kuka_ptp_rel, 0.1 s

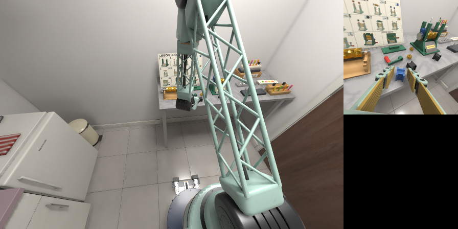R joints -7 50 136 35 -58 4, 779 -69 54, 69 -40 -60, -50 -87 0, 50. Torso joints 166. Base. Camera 57 201 741, 64 -8 -76, -12 -99 0

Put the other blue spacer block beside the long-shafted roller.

GRIP(18.5)
